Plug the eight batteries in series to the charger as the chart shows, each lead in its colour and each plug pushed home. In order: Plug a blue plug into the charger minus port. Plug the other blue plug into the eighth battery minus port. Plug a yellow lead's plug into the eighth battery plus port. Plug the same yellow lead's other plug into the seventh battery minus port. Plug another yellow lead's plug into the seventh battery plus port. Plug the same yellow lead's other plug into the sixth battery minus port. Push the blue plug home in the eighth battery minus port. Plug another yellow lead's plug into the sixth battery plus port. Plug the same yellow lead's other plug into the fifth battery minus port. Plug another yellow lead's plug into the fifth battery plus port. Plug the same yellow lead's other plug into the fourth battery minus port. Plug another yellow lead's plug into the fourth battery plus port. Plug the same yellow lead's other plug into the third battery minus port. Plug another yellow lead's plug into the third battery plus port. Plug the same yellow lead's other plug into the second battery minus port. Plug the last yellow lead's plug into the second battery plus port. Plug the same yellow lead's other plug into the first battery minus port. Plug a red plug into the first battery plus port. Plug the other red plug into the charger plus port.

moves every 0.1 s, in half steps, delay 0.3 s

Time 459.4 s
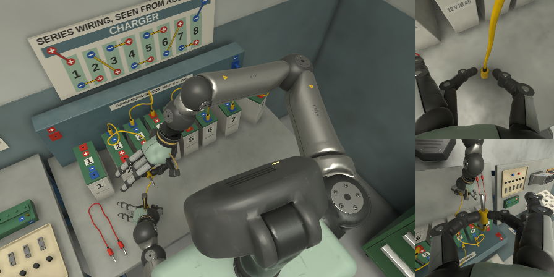C555 R460690350457587474426450456009t500484628i523578645m500511630r477578645e557634398 L447780364485573566599511510026t500523644i523397629m500479646r477400631e488731242

Lt500497500m500504500
Lt500497500m500504500
Lt500497500m500504500
Lt500497501m500504500
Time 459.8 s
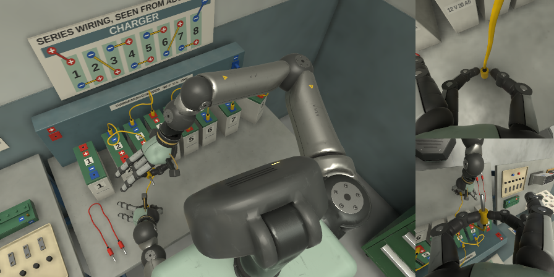C555 R460690350457587474426450456009t500484628i523578645m500511630r477578645e557634398 L447780364485573566599511510018t500520644i523397629m500484646r477400631e488731242

Lt500501501m500501500
Lt500493497i500502501m500513494r500499499
Lt500484493i500505504m500525487r500502502
Lt500478489i500506505m500532481r500505504
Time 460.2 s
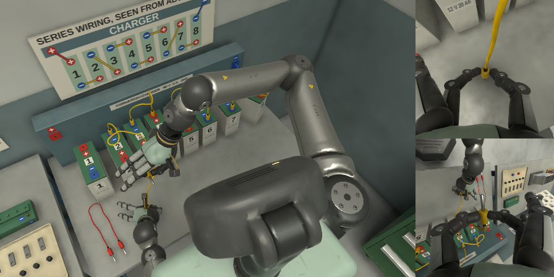C555 R460690350457587474426450456009t500484628i523578645m500511630r477578645e557634398 L447780364485573566599511510014t500518645i523397629m500486647r477400631e488731242

Li500506505m500530483r500507505
Lt500478490i500506505m500530483r500507505
Li500507505r500507505
Lt500479490i500507505r500507504
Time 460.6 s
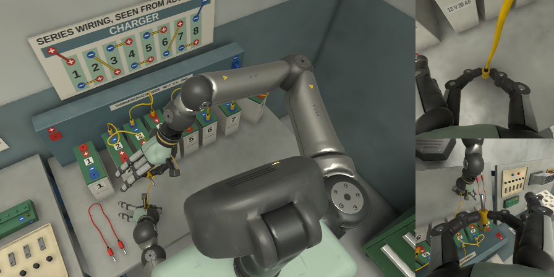C555 R460690350457587474426450456009t500484628i523578645m500511630r477578645e557634398 L447780364485573566599511510010t500516644i523402633m500489645r477403634e488731242

Li500507504r500507504
Li500507504r500506503
Li500507504r500506503
R501500499500498503500 L500494497i500507504r500506503
